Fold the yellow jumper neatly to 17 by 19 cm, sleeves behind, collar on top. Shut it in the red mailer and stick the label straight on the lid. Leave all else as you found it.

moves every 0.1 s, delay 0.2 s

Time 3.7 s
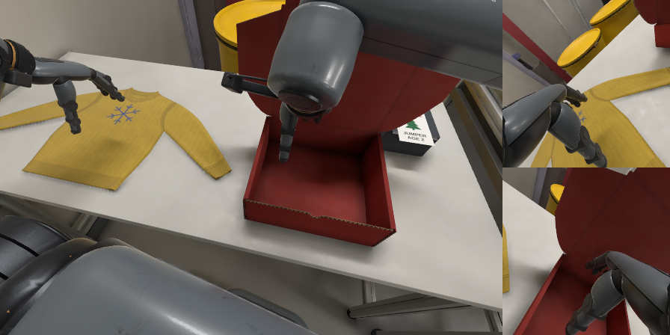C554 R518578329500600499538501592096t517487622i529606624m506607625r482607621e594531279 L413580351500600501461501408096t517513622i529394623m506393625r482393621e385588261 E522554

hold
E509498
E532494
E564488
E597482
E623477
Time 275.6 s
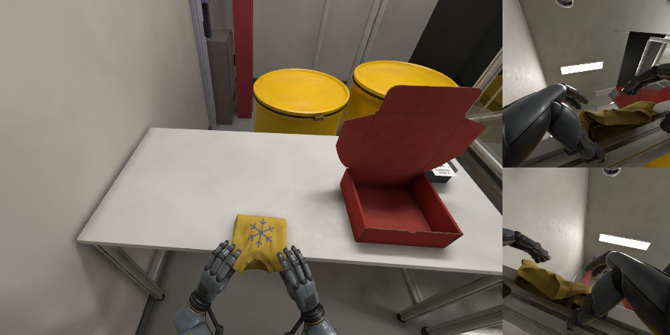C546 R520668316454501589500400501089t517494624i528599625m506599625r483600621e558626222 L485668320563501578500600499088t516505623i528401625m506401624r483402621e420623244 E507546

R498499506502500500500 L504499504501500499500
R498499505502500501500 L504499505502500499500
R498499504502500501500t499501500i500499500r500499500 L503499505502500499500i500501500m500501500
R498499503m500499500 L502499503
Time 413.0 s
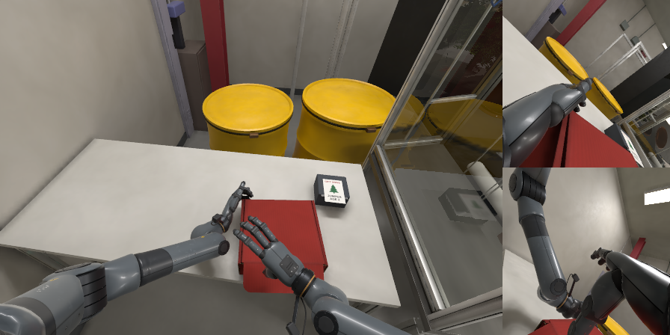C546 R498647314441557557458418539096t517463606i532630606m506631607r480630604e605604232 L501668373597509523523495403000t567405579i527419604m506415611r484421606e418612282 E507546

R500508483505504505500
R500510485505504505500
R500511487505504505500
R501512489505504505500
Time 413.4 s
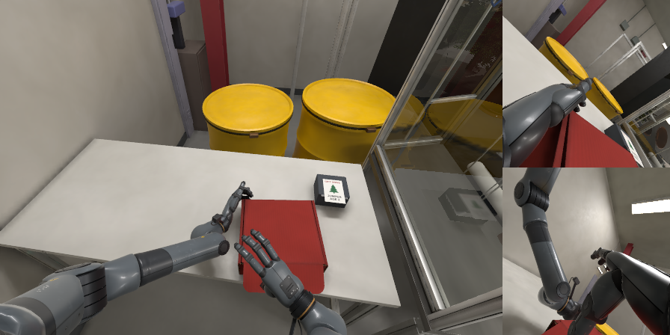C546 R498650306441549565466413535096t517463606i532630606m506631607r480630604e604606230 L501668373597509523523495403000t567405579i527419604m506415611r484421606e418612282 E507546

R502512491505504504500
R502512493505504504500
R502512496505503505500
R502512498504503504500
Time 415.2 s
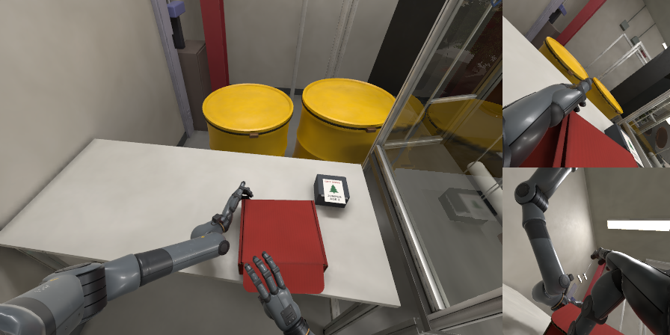C546 R500661303445528578484404523096t517463606i532630606m506631607r480630604e593615231 L501668373597509523523495403000t567405579i527419604m506415611r484421606e418612282 E507546

R499502505
R499502505500501500500
R499501506
R499501506501502500500
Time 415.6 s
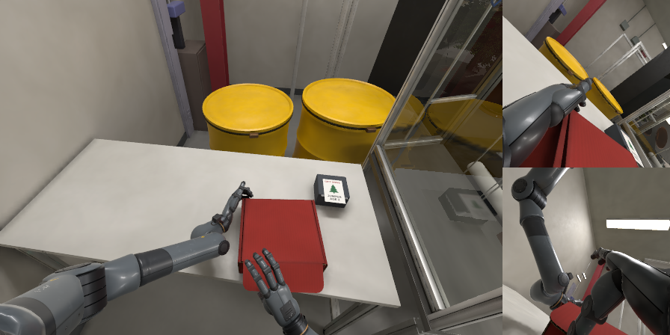C546 R500661306445528579485404523096t517463606i532630606m506631607r480630604e591616232 L501668373597509523523495403000t567405579i527419604m506415611r484421606e418612282 E507546

R499500506501502500500
R498498505500502500500
R498496505500502500500 Lr500503499
R498495504e500500503
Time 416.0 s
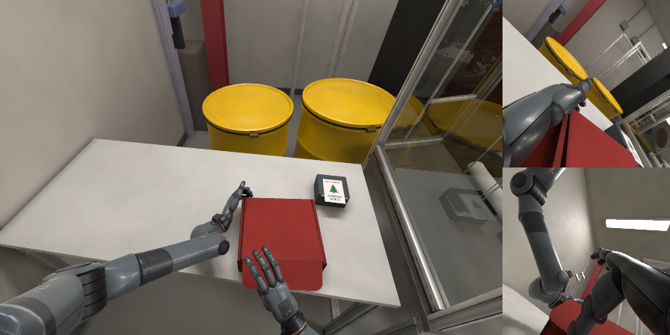C546 R499662308447528580485404523096t518463606i532630606m506631607r480630604e590616232 L501668373597509523523496403000t567405579i527419604m506415611r484419606e418611282 E507546

R498494504501501500500
R498494504501502500500 Lr500504499
R498495504t498500500
R497494504501501500500 Lr500505499
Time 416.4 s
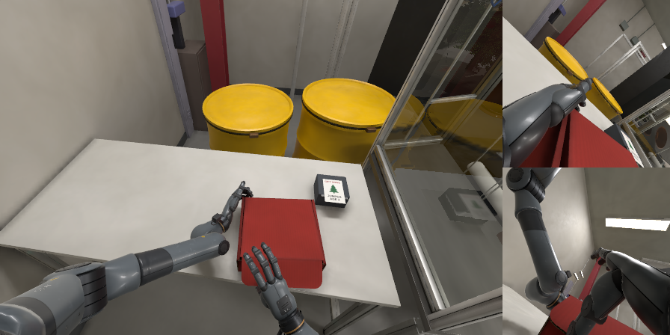C546 R499660309449528582486404524096t518463606i532630606m506631607r480630604e590616232 L501668373597509523523496403000t567405579i527419604m506415611r484419606e418611282 E507546

R498494504501501500500
R498494504501502500500
R498494504 Lr500505499
R498494504501501500500
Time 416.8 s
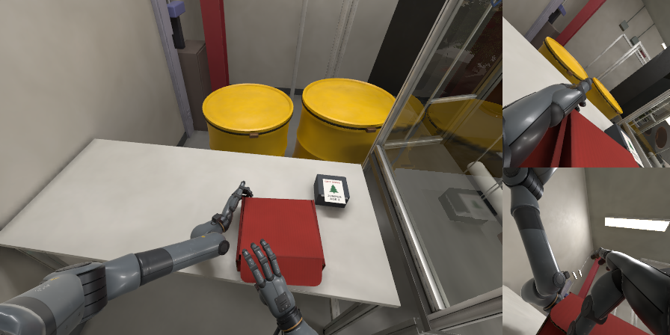C546 R498658310451528583486404525096t517463606i532630606m506631607r480630604e590616231 L501668373597509523523496403000t567405579i527419604m506415611r484420606e418611282 E507546

R498495504501501500500 Lr500505499
R498495504501502500500 Lr500506499
R498494505
R499494505501501501500t498500499
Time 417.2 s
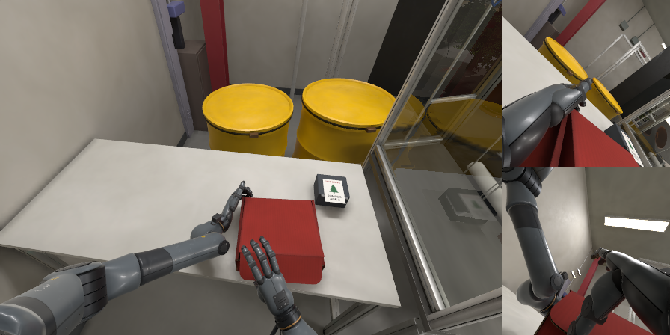C546 R497656311453528584486404525096t517463606i532630606m506631607r480630604e589617230 L501668374597509523523496403000t567405579i527419604m506415611r484420606e418611282 E507546

hold
R499498502
hold
hold
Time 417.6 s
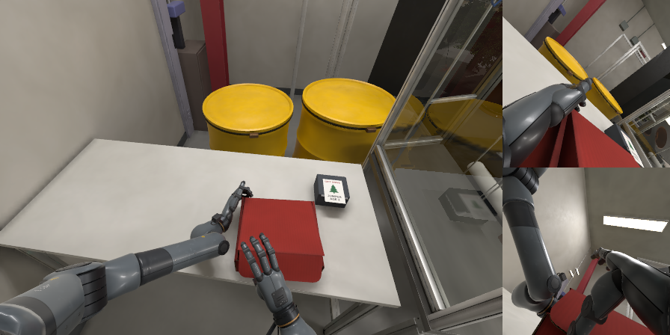C546 R497654312454528584488404525096t517463606i532630606m506631607r480630604e589617230 L501668374597509523523496403000t567405579i527419604m506415611r484421606e418611282 E507546

hold
R500498502
R499496504501501500500
R499495505
R498495505501501500500
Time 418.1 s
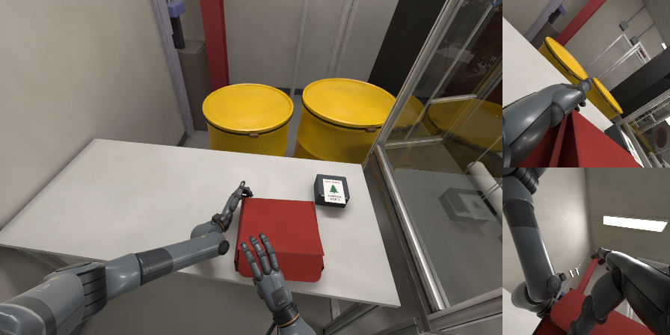C546 R497654313454528584488404525096t517463606i532630606m506631607r480630604e589617230 L501668374597509523523496403000t567405579i527419604m506415611r484421606e418611282 E507546

R499495505502502500500
R499494505502502500500
R498494505
R498494505501501500500t499500500
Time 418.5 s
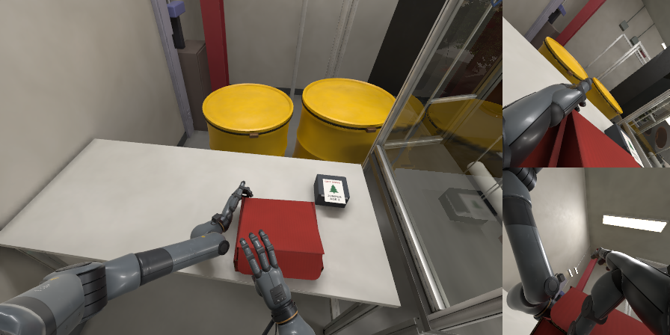C546 R497652314457528586488404525096t517463606i532630606m506631607r480630604e588617229 L501668374597509523523496403000t567405579i527419604m506415611r484421606e418611282 E507546

R499495505501502500500
R499495505
R499495505501501500500
R499495505501502500500
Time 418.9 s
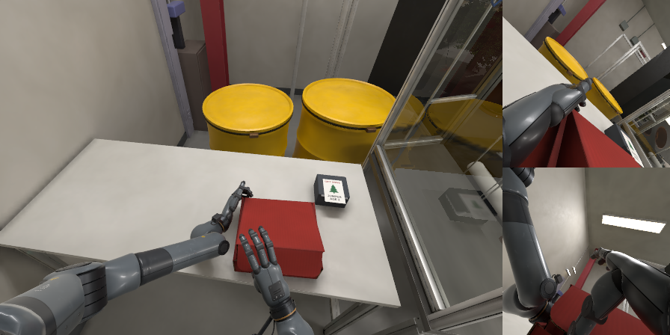C546 R496650316459528587488404526096t516463606i532630606m506631607r480630604e587618228 L501668373597509523523496403000t567405579i527419604m506415611r484421606e418611282 E507546

R499495505 Lr500504498
R498496506501501500500
R499496506501501500500t500501500
R499496506501501500500e499500505 Lr500503499
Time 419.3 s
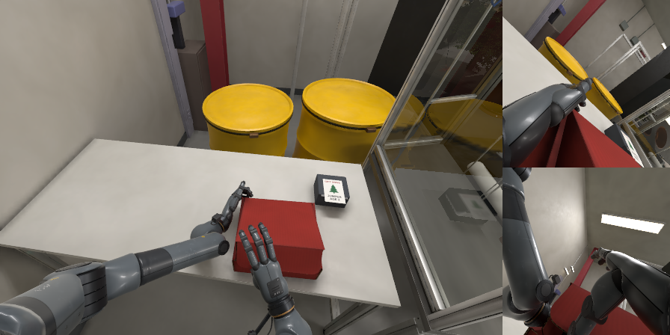C546 R496648318461528587489404526096t516463606i532630606m506631607r480630604e586618228 L501668373597509523523496403000t567405579i527419604m506415611r484422605e418611282 E507546

R499496505501501500500e499500505
R499496506501501500500 Lr500502500
R499496506501501500500
R499496506
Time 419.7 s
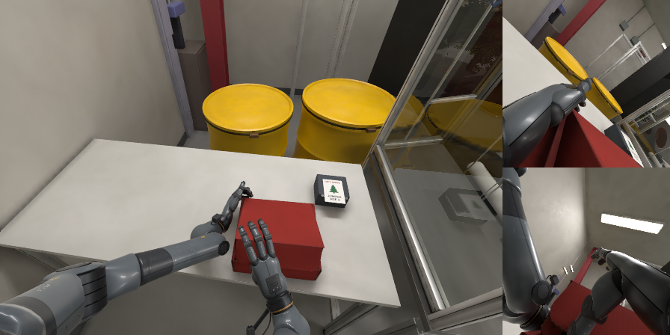C546 R496647320462528588489404526096t517463606i532630606m506631607r480630604e586618229 L501668373597509523523496403000t567405579i527419604m506415611r484422605e418611282 E507546

R500496506501501500500
R500497505t500500499
R500499503 Lr500502500
hold
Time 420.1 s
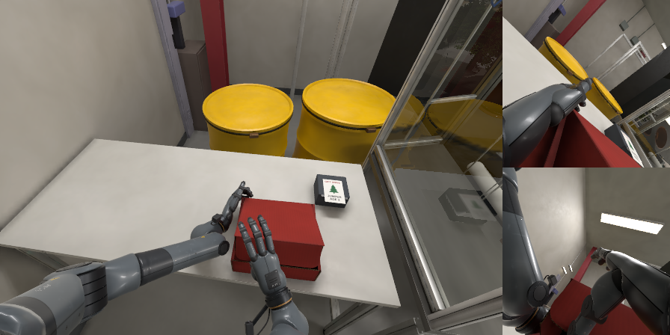C546 R496646322464528589489404526096t517463606i532630606m506631607r480630604e585619229 L501668373597509523523496403000t567405579i527419604m506415611r484422605e418611282 E507546

hold
R499498498501500501500t499499499
R499497495502500501500
R499496492503499501500
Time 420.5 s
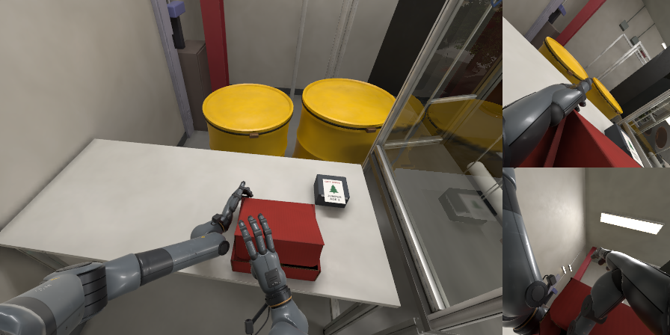C546 R496646322464528589490404526096t517463606i532630606m506631607r480630604e585619229 L501668373597509523523496403000t567405579i527419604m506415611r484421606e418611282 E507546

R499495490
R499494488502500501500
R499493488502500501500
R499492488503499501500
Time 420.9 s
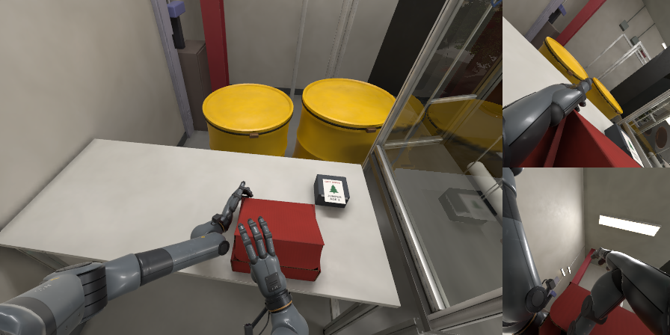C546 R495644319463525589491403524096t517463606i532630606m506631607r480630604e586618227 L501668373597509523523496403000t567405579i527419604m506415611r484421606e418611282 E507546

R499491488
R499491489502500500500 Lr500501499
R499489490502500501500
R500488492502500501500
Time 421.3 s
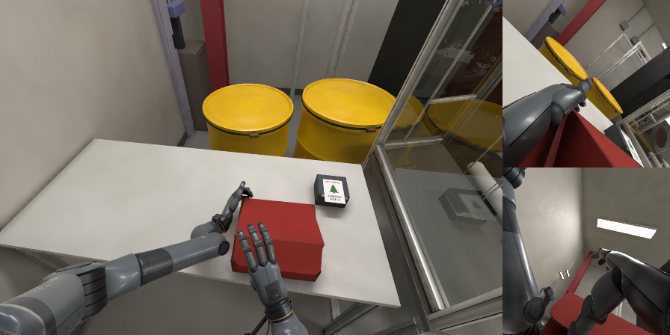C546 R495640313462523590492403521096t517463606i532630606m506631607r480630604e588617224 L501668373597509523523496403000t567405579i527419604m506415611r484422606e418611282 E507546

R500488494502499501500e506497500 Lr500501500
R500488497502499501500e506498503
R501487500502500501500
R501488503502500501500
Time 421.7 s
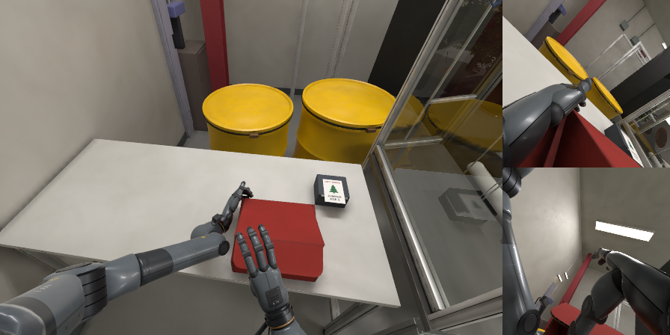C546 R495635310461520590493402518096t517463606i532630606m506631607r480630604e590616224 L501668373597509523523495403000t567405579i527419604m506415611r484422605e418612282 E507546

R501491504502500500500
Lr500500501
R500498501501500500500
R500500501
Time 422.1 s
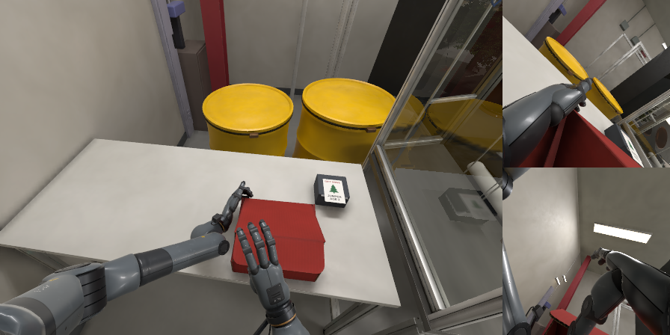C546 R495630311461517591493402516096t517463606i532630606m506631607r480630604e590616224 L501668373597509523523495403000t567405579i527419604m506415611r484422605e418612282 E507546

hold
R500500500t499500500
R500500497 Lr500500499
R500499494
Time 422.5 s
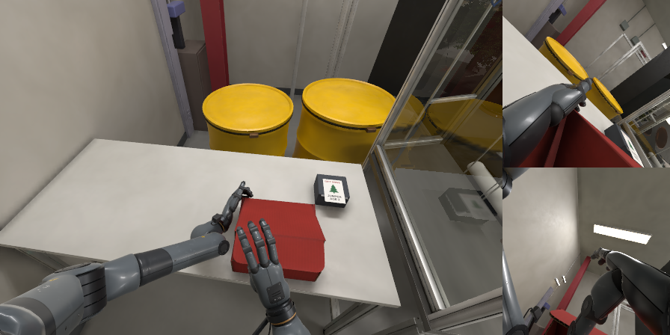C546 R495630311461517591493401516096t517463606i532630606m506631607r480630604e590616224 L501668373597509523523495403000t567405579i527419604m506415611r484421606e418611282 E507546

R499497493499500500500
R498494493497500499500t501500500
R498492495495500498500
R498489498494501497500
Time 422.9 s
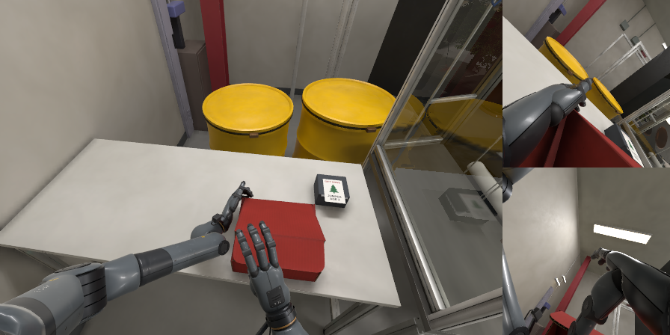C546 R495629309462519590493402518096t516463606i532630606m506631607r480630604e591615221 L501668373597509523523495403000t567405579i527419604m506415611r484421605e418611282 E507546

R497488501493501497500
R497487504492501497500
R498487507491501497500
R498488510491502496500e490501484
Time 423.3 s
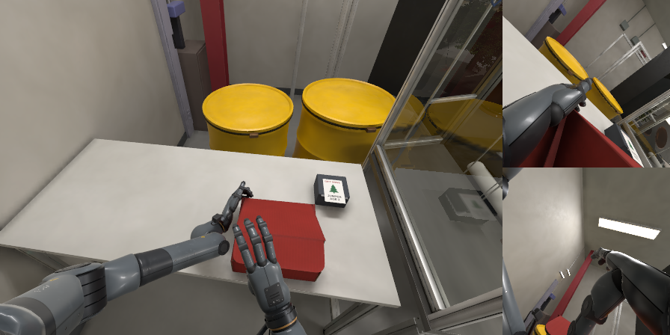C546 R494624309464530588489405528096t517463606i532630606m506631607r480630604e590614215 L501668373597509523523495403000t567405579i527419604m506415611r484421605e418611282 E507546

R499490512491502496500e487503486
R499492514491501497500e486504490 Lr500501500
R500495516492501497500
R500497515493501497500
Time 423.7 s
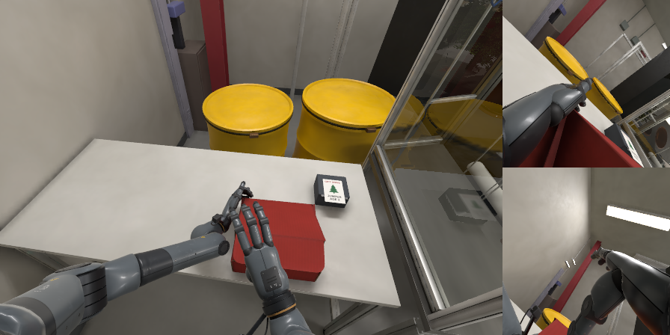C546 R493621314468544584485410541096t517463606i532630606m506631607r480630604e585616209 L501668373597509523523495403000t567405579i527419604m506415611r484421605e418611282 E507546

R500498509
hold
hold
hold
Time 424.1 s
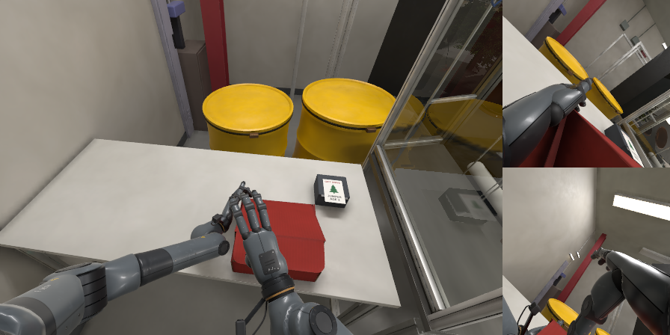C546 R493620318470550581483413547096t517463606i532630606m506631607r480630604e583617211 L501668373597509523523495403000t567405579i527419604m506415611r484421605e418611281 E507546

hold
R500502502
R500504504500499500500 Lr500499500
R500504504
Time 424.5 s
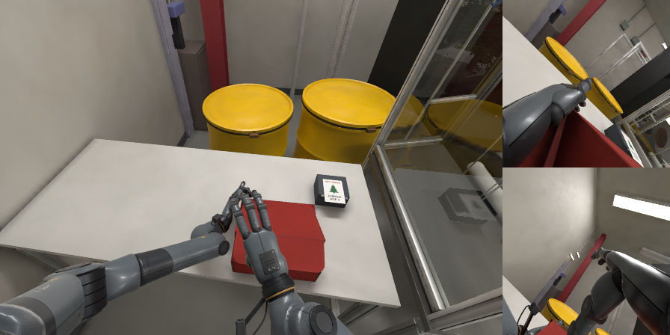C546 R493620318470550581483413546096t517463606i532630606m506631607r480630604e583617211 L501668373597509523523495403000t567405579i527419604m506415611r484421605e418612282 E507546

R501503504499499500500
R501503504
R500504504
R500504504500499500500
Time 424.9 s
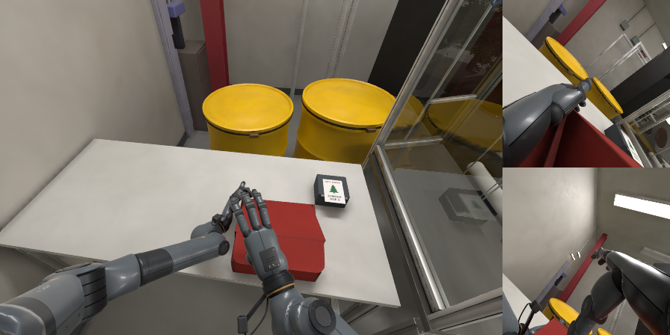C546 R493622320469550581482414547096t517463606i532630606m506631607r480630604e584617213 L501668373597509523523495403000t567405579i527419604m506415611r484421605e418612282 E507546

R500504504 Lr500501500
R500504504
R500504503
R500505503
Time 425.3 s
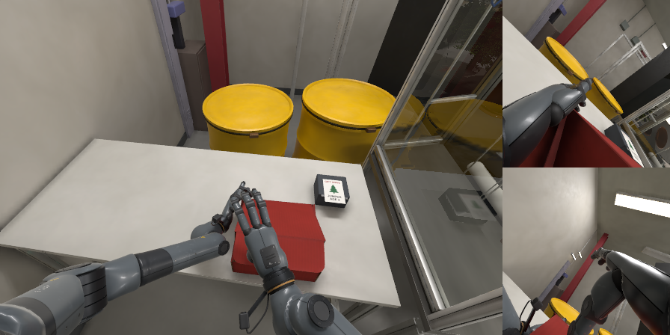C546 R493624322468550580482413547096t517463606i532630606m506631607r480630604e584618215 L501668373597509523523495403000t567405579i527419604m506415611r484421605e418612282 E507546

R500505502
R500505501
R500506500e495502495
R500506500
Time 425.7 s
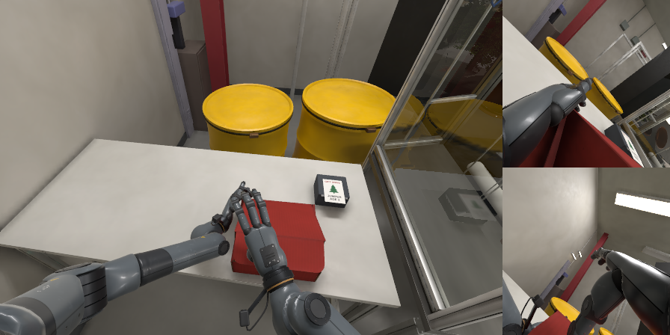C546 R493626323468550580482414547096t517463606i532630606m506631607r480630604e583618215 L501668373597509523523495403000t567405579i527419604m506415611r484421605e418612282 E507546

R500506500
R501506500501500500500
R501506500t499500500
R500506499
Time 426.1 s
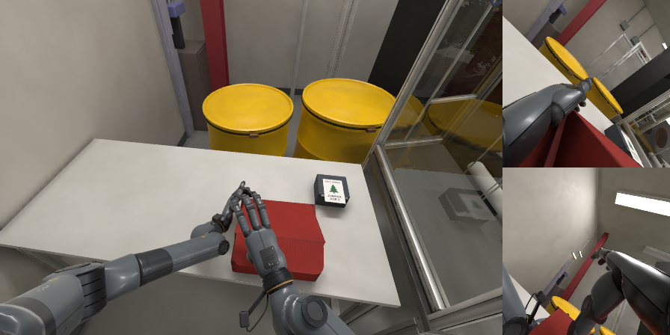C546 R494628323468550580482413547096t518463606i532630606m506631607r480630604e581618213 L501668373597509523523495403000t567405579i527419604m506415611r484421605e418612282 E507546

R500506499501500500500
R500506500
R500506500501500501500
R501506500e496500497
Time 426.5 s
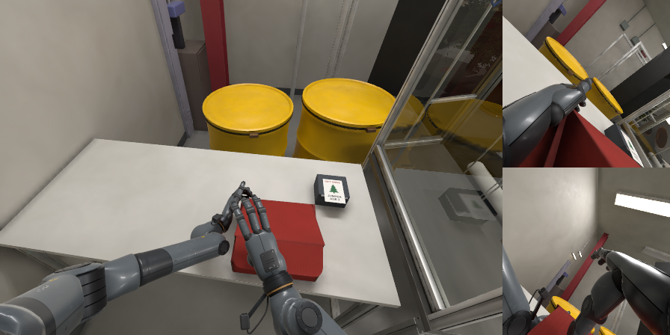C546 R494631322468549581482413546096t517463606i532630606m506631607r480630604e581619212 L501668373597509523523495403000t567405579i527419604m506415611r484421605e418612282 E507546

R500506500501500500500e496500497
R500505500502500500500e498501500
R500506500t499500500e501501503 Lr500499500
R501506500502500501500
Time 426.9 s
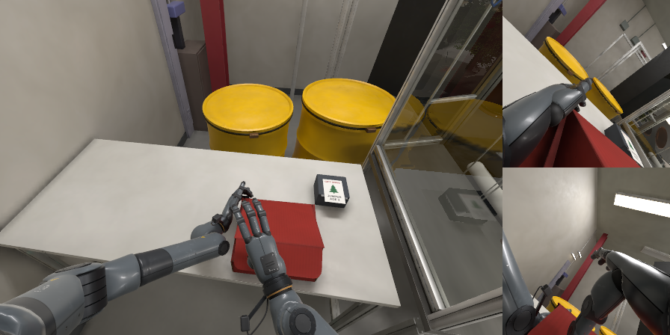C546 R494633322468548581483412545096t517463606i532630606m506631607r480630604e579619211 L501668373597509523523495403000t567405579i527419604m506415611r484421605e418612282 E507546

R501506501
R500506501502500500500
R500506500503500500500 Lr500501500
R501506500503500501500
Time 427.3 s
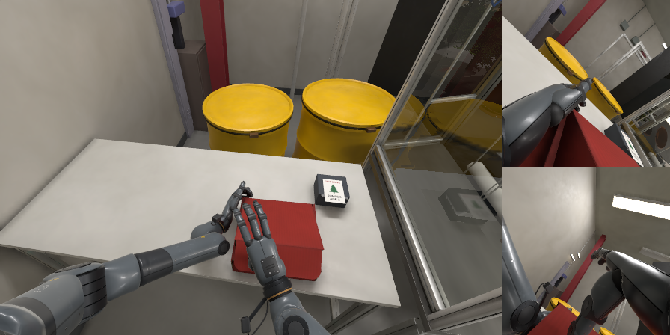C546 R494636322467546582483411543096t517463606i532630606m506631607r480630604e580619213 L501668373597509523523495403000t567405579i527419604m506415611r484420606e418612282 E507546

R501506501503500501500 Lr500502500
R501506502504500501500
R501506501505500502500
R502505501506500502500 Lr500502500
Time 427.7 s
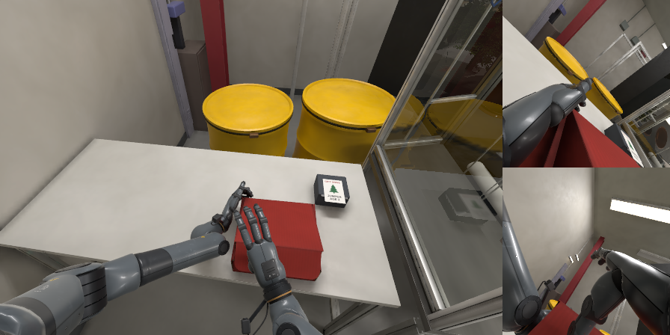C546 R494638322467542584484409539096t517463606i532630606m506631607r480630604e582619217 L501668373597509523523495403000t567405579i527419604m506415611r484420606e418612282 E507546

R502504502506500502500
R502502503506500502500
R502500503506500503500
R502499502506500503500
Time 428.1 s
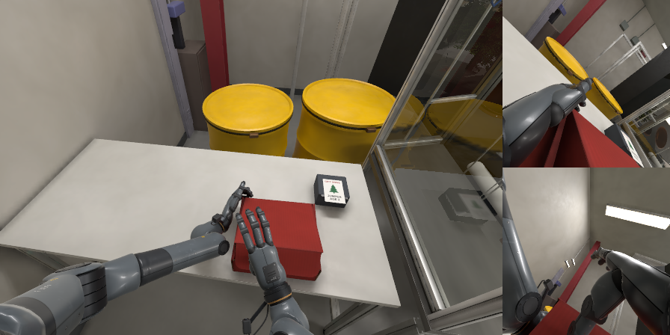C546 R495640322466535587487406533096t517463606i532630606m506631607r480630604e584619221 L501668373597509523523496403000t567405579i527419604m506415611r484420606e418611282 E507546

R501499503506500502500 Lr500503499
R501498503506500501500
R501498504505500501500
R501498504504500501500 Lr500504498
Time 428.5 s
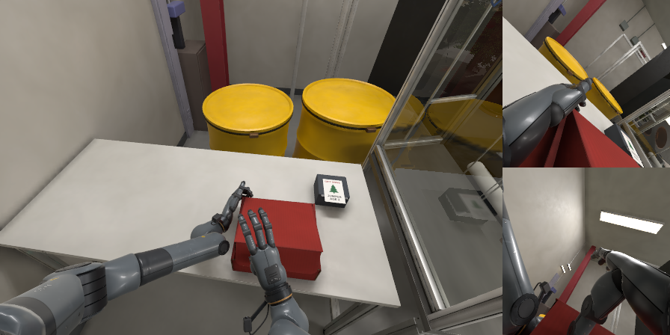C546 R496639323465528589490404526096t517463606i532630606m506631607r480630604e584619224 L501668373597509523523496403000t567405579i527419604m506415611r484420606e418611282 E507546

R501499503503500501500
Lr500505498
Rt498501500
R500499503
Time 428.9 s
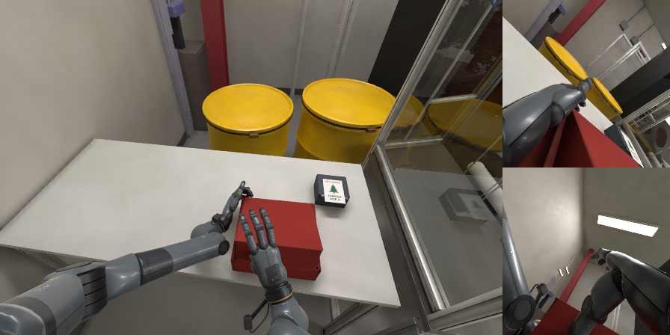C546 R496639323464525590492403523096t517463606i532630606m506631607r480630604e584619226 L501668373597509523523496403000t567405579i527419604m506415611r484420606e418611282 E507546

hold
R500499502
Lr500505499
R500499502
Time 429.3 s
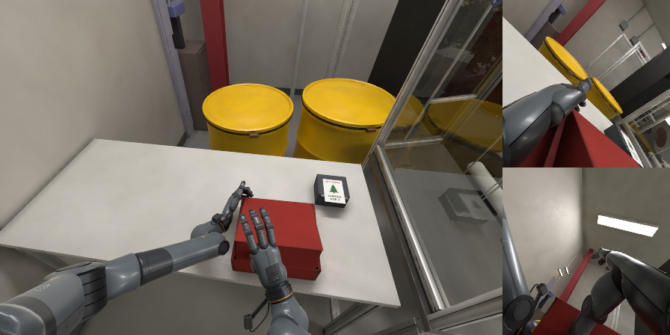C546 R496639323464525590492403523096t517463606i532630606m506631607r480630604e584619226 L501668373597509523523496403000t567405579i527419604m506415611r484420605e418611282 E507546

R500499503
R500499505 Lr500505499
R501498506
R501498507
R500499506
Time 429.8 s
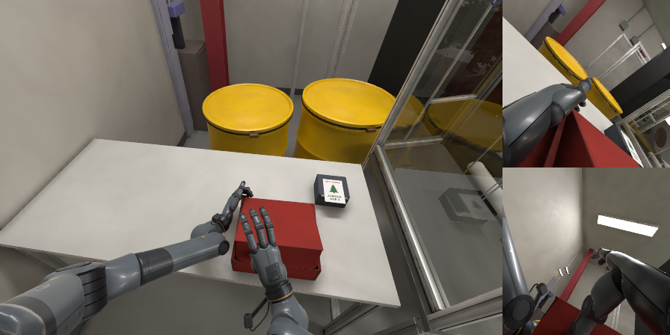C546 R496639324464525590492403523096t517463606i532630606m506631607r480630604e584619226 L501668373597509523523496403000t567405579i527419604m506415611r484421605e418611282 E507546

R500499505
hold
hold
hold
